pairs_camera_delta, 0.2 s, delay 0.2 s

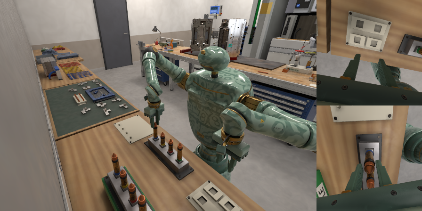R -18 106 946, 2 88 48, 69 -36 63, 30. L 245 216 616, 2 87 49, -58 -39 72, 40. Base. Camera 700, -2 -88 -48

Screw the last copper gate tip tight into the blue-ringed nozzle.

R: position x=+1 y=+0 z=+0 rotation rx=-1.1 ry=-40.8 rz=-22.3 | L: position x=+0 y=+0 z=+0 | base forward=+0 left=+0 turn_left=+0.0
